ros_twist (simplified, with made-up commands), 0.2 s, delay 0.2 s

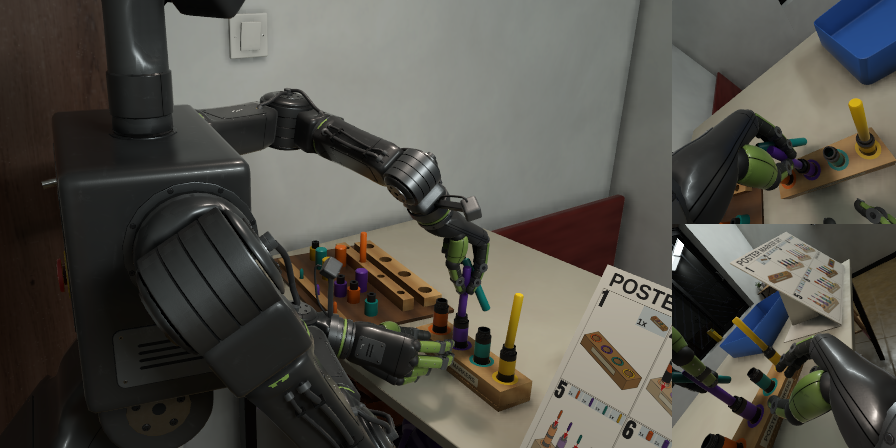R 441 86 846, 92 26 -28, 27 -96 -1, 32, tips 15 23 124, 23 70 126, 6 71 126, -10 40 66, -21 39 60. L 515 133 908, 1 -4 -100, -97 -25 0, 2, tips 14 -42 123, 24 -52 124, 5 -65 125, -10 -43 56, -22 -42 51. Base. Camera -63 -747 1405, 35 87 -36, 93 -37 2

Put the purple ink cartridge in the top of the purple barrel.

right_twist: {linear: {x: 0.000, y: 0.000, z: 0.000}, angular: {x: 0.00, y: 0.00, z: 0.00}}
right_gripper: {position: 0.032}
right_thumb: {thumb_x: 0.000, thumb_y: 0.000, thumb_z: 0.000}
right_index: {index_x: 0.000, index_y: 0.000, index_z: 0.000}
right_middle: {middle_x: 0.000, middle_y: 0.000, middle_z: 0.000}
right_ring: {ring_x: 0.000, ring_y: 0.000, ring_z: 0.000}
right_little: {little_x: 0.000, little_y: 0.000, little_z: 0.000}
left_twist: {linear: {x: -0.004, y: -0.001, z: 0.000}, angular: {x: -0.04, y: -0.02, z: 0.00}}
left_gripper: {position: 0.006}
left_thumb: {thumb_x: 0.000, thumb_y: 0.022, thumb_z: 0.002}
left_index: {index_x: 0.001, index_y: -0.012, index_z: -0.004}
left_middle: {middle_x: -0.001, middle_y: -0.026, middle_z: 0.004}
left_ring: {ring_x: 0.000, ring_y: 0.000, ring_z: 0.000}
left_little: {little_x: 0.000, little_y: 0.000, little_z: 0.000}
cmd_vel: {linear: {x: 0.000, y: 0.000}, angular: {z: 0.00}}
